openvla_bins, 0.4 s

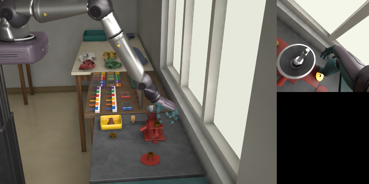R 126 134 1334, 0 92 38, 98 -7 17, 35, tips 20 24 124, 24 73 125, 7 74 126, -10 41 66, -21 39 60. Base. Camera 751, 0 -92 -38

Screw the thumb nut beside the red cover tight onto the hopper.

114 132 116 128 128 128 92 126 126 128 128 128 128 128 128 128 128 128 128 128 128 128 128 128 128
